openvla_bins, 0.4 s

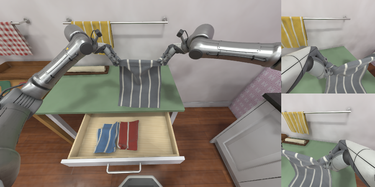R 128 -192 631, -58 61 54, 0 -66 75, 0, tips 17 42 135, 25 56 136, 6 52 136, -12 51 132. L -139 -193 633, 57 62 54, -1 66 -75, 0, tips 17 -41 135, 26 -52 135, 7 -53 137, -12 -51 131. Base. Head 0 46. Camera 1427, 0 -69 -72

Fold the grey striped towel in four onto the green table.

128 127 169 122 128 128 0 128 128 128 128 128 128 128 128 128 128 128 128 128 126 170 122 129 128 1 128 128 129 128 128 128 128 128 128 128 128 128 128 128 128 128 128
